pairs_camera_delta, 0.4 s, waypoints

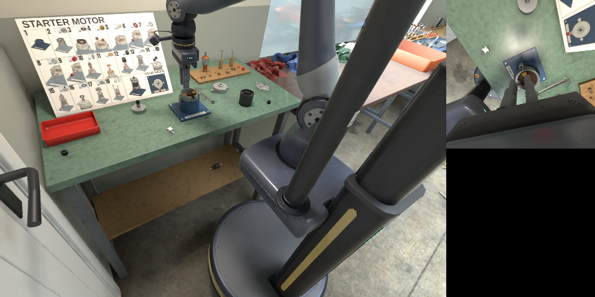R -131 -226 771, -9 72 68, -43 -65 63, 18. Base. Camera 1353, 9 -72 -69

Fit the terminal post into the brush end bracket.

position x=-21 y=+51 z=-23 rotation rx=-2.9 ry=+24.5 rz=+23.0
